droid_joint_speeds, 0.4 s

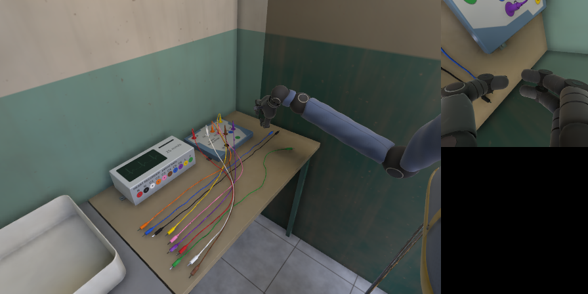R joints 9 25 5 100 -11 -77 50, 820 -587 113, 51 -38 -77, 58 -51 64, 19, tips 0 -21 159, 15 20 160, -15 20 160. Torso joints 932. Base. Camera 309 452 778, 48 -64 -60, -81 -59 -2

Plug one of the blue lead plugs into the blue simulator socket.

[0.20, -0.15, 0.29, -0.21, -0.63, -0.55, -0.69, 0.87, 0.000, 0.000, 0.000, 0.000, 0.000, 0.000, 0.000, 0.000, 0.000, 0.000, 0.000, 0.000, 0.000]
